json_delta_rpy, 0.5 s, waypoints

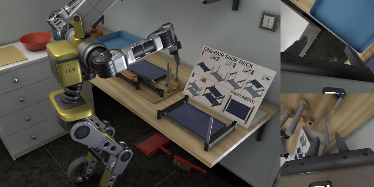R 585 -58 151, 27 -21 -94, 61 80 0, 45. L 344 593 262, 18 23 -96, 55 -83 -10, 110. Base. Camera -345 -1169 859, 43 72 -55, 85 -52 -1

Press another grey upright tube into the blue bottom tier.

{"right": {"position": {"x": 0.0, "y": 0.0, "z": -8.0}, "rotation": {"roll": 0.1, "pitch": -0.1, "yaw": 0.1}, "grip": 0.04}, "left": {"position": {"x": 0.0, "y": -0.1, "z": 0.3}}}
